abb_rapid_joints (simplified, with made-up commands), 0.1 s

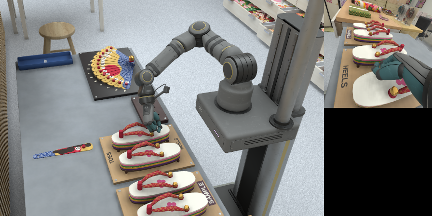R joints 85 82 72 115 -47 54 -33, 364 -9 49, -42 23 -88, 62 78 -8, 0, tips 29 54 85, 17 35 54, 5 34 54. Torso joints 589. Base. Camera 733 1031 984, -27 -75 -60, -95 31 5
MoveAbsJ [85.1,82.4,71.6,115.3,-47.3,54.1,-33.4], v10, fine, tool0;
g_MoveTo 0.0;
Set_thumb [29.3,54.3,85.2];
Set_index [16.8,35.2,53.7];
Set_middle [5.1,34.1,54.4];
Set_torso [588.9];
Set_base [0.0,0.0,0.0];

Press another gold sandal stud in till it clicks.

MoveAbsJ [87.2,81.0,74.2,113.5,-44.6,58.7,-35.0], v150, fine, tool0;
Set_thumb [28.4,54.9,85.2];
Set_middle [5.3,34.3,54.8];
Set_base [0.0,-0.1,0.0];
